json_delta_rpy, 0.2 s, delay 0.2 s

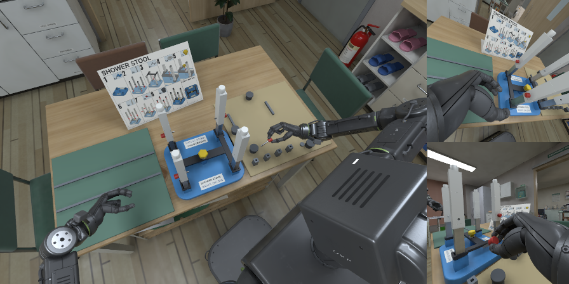R 355 -289 900, 19 84 -51, 86 10 49, 11, tips 12 28 104, 20 52 106, 5 51 105, -8 35 47, -18 35 43. L 462 275 997, -34 -83 -44, -91 17 39, 36, tips 13 -15 104, 19 -63 106, 5 -64 105, -8 -34 55, -18 -33 50. Base. Camera 182 183 1683, 35 -31 -88, -63 -77 2

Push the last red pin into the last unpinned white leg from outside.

{"right": {"position": {"x": -2.8, "y": 28.0, "z": 11.6}, "rotation": {"roll": 8.1, "pitch": -0.5, "yaw": -2.0}, "grip": 0.00}}
